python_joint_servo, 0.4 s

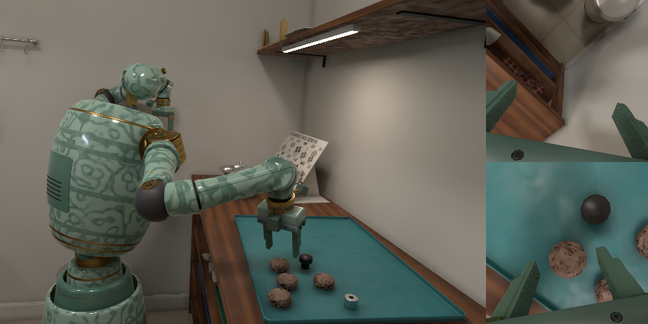R joints 125 136 -90 104 -129 117 -81, 193 -649 66, 25 4 -97, 18 -98 0, 66. L joints 143 57 -99 114 164 -128 105, 445 262 241, 0 0 -100, 0 100 0, 110. Torso joints 183. Base. Camera -511 -1144 450, 72 67 -19, 69 -72 6
right.servo_j([2.177, 2.375, -1.570, 1.810, -2.254, 2.035, -1.416])
right.gripper.move(0.066)
left.servo_j([2.499, 0.990, -1.720, 1.986, 2.858, -2.239, 1.825])
left.gripper.move(0.110)
torso.move(0.183)
base.move(0.000, 0.000, 0.000)

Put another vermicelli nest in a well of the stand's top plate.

right.servo_j([2.221, 2.394, -1.635, 1.811, -2.278, 2.005, -1.415])
left.servo_j([2.503, 0.989, -1.720, 1.985, 2.862, -2.241, 1.826])
torso.move(0.182)
